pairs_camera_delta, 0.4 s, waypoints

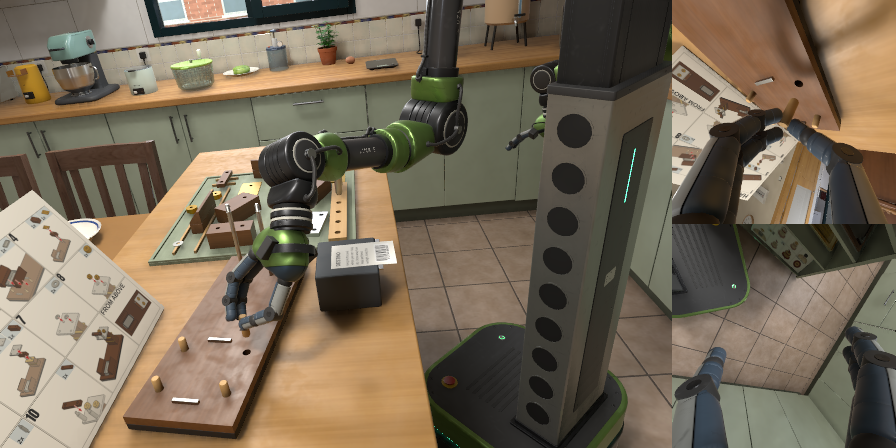R 552 -179 1322, -14 66 74, -58 -66 48, 126, tips 0 -75 146, 12 74 147, -12 74 147. L -137 133 684, -54 82 20, 66 55 -51, 4, tips 0 12 145, 12 -10 146, -12 -7 146. Base. Camera 1386, -11 -87 -47

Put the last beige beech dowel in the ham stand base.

R: position x=+0 y=+0 z=+0 rotation rx=+0.1 ry=+0.0 rz=+0.0 index index_x=+0 index_y=+0 index_z=+0 middle middle_x=+0 middle_y=+0 middle_z=+0 | L: position x=-5 y=+19 z=+8 rotation rx=-1.0 ry=-2.0 rz=+0.7 grip=-4 thumb thumb_x=+0 thumb_y=-3 thumb_z=-1 index index_x=+0 index_y=+6 index_z=-3 middle middle_x=+0 middle_y=+0 middle_z=+0 | base forward=+0 left=+0 turn_left=+0.0
